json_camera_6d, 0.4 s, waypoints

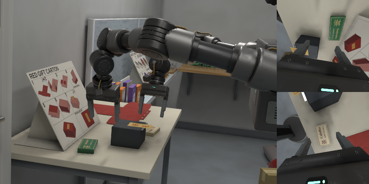R 53 88 1727, -18 98 -10, -94 -14 32, 85. L -122 87 1471, 1 90 44, -96 -12 26, 85. Base. Camera 506, 7 -98 -20
{"right": {"position": [0.053, 0.088, 1.727], "rotation": [-0.304, -0.151, -0.941, -0.936, -0.137, 0.325], "gripper": 0.085}, "left": {"position": [-0.122, 0.087, 1.471], "rotation": [-0.286, 0.424, -0.859, -0.958, -0.118, 0.261], "gripper": 0.085}, "base": [0.000, 0.000, 0.000]}

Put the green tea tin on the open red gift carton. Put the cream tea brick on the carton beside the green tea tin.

{"right": {"position": [0.053, 0.092, 1.728], "rotation": [-0.299, -0.150, -0.942, -0.938, -0.135, 0.319], "gripper": 0.081}, "left": {"position": [-0.181, 0.097, 1.469], "rotation": [-0.054, 0.483, -0.874, -0.997, -0.079, 0.018], "gripper": 0.085}, "base": [0.000, 0.000, 0.000]}
